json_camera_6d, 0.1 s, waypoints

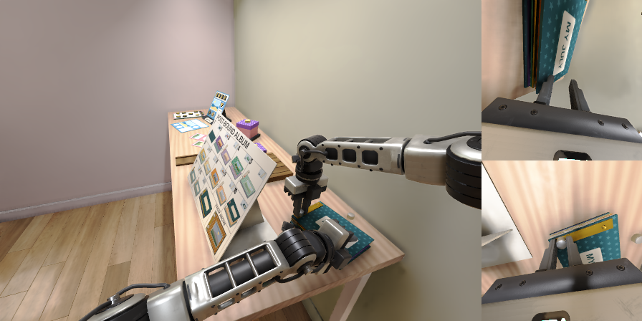R 182 151 608, 0 87 49, 93 -18 32, 19. L 262 205 494, 78 19 59, 41 -88 -25, 30. Base. Camera 1280, 0 -87 -49
{"right": {"position": [0.182, 0.151, 0.608], "rotation": [-0.369, -0.460, 0.808, 0.930, -0.181, 0.321], "gripper": 0.019}, "left": {"position": [0.262, 0.205, 0.494], "rotation": [-0.474, -0.438, 0.764, 0.405, -0.879, -0.252], "gripper": 0.030}, "base": [0.000, 0.000, 0.000]}

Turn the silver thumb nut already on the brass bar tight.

{"right": {"position": [0.181, 0.151, 0.608], "rotation": [-0.010, -0.495, 0.869, 1.000, -0.004, 0.009], "gripper": 0.015}, "left": {"position": [0.260, 0.207, 0.497], "rotation": [-0.476, -0.437, 0.763, 0.413, -0.877, -0.245], "gripper": 0.030}, "base": [0.000, 0.000, -0.001]}
